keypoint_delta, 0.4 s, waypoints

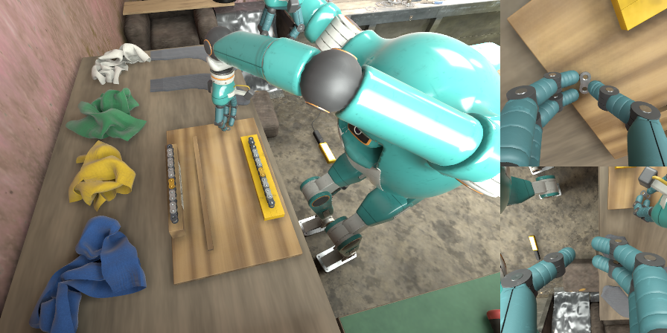R 76 321 641, 0 100 0, -98 0 -21, 18, tips 0 -18 145, 12 17 146, -12 17 147. L -69 520 563, -2 100 -4, -32 -5 -95, 9, tips 0 13 145, 12 -13 146, -12 -13 147. Base. Camera 550, 0 79 61, 100 -1 0

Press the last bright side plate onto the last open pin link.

R500500500t500499500i500500500m500500500 L500501500502501508497500492t500496500i500504500m500505500
